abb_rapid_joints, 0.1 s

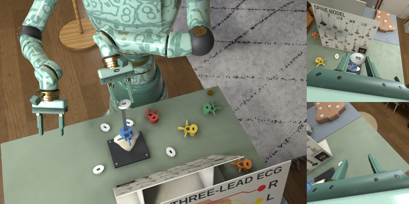R joints 43 28 -45 96 47 -84 -119, 595 -171 216, 64 9 -77, 15 -99 0, 61. L joints 90 15 -93 105 100 -139 -12, 505 80 341, 58 35 -74, 50 -86 -1, 45. Torso joints 396. Base. Camera 1144 300 1218, -59 -11 -80, -19 98 0
T_ROB_R: MoveAbsJ [42.9,28.1,-45.2,95.6,47.5,-84.4,-119.4], vmax, fine, tool0;
T_ROB_R: g_MoveTo 60.6;
T_ROB_L: MoveAbsJ [89.9,15.2,-92.6,105.2,100.5,-139.4,-12.0], vmax, fine, tool0;
T_ROB_L: g_MoveTo 44.6;
Set_torso [396.0];
Set_base [0.0,0.0,0.0];

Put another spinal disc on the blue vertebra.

T_ROB_R: MoveAbsJ [42.9,28.1,-45.2,95.6,47.5,-84.3,-119.4], vmax, fine, tool0;
T_ROB_L: MoveAbsJ [89.1,14.4,-92.2,104.0,99.0,-138.9,-12.8], vmax, fine, tool0;
T_ROB_L: g_MoveTo 34.9;
Set_base [0.1,-0.1,0.0];
